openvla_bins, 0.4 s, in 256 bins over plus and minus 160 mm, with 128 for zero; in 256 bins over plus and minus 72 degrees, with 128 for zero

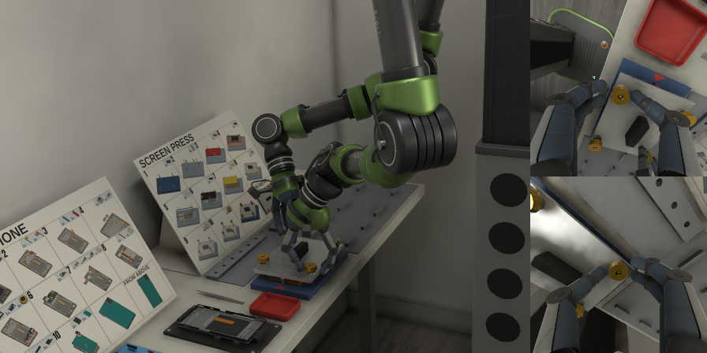R 55 129 1704, 9 93 36, -32 -32 89, 33, tips 0 -25 145, 12 25 146, -12 24 147. L 98 185 1549, 9 93 35, -98 1 21, 33, tips 0 25 145, 12 -25 147, -12 -25 147. Base. Camera 1599, -8 -93 -36

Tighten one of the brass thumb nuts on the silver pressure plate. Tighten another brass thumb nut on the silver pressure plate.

128 128 128 126 109 121 67 128 128 128 128 128 128 128 128 128 128 128 128 122 55 100 66 128 128 128 128 128 128 128 128 128 128 128 128
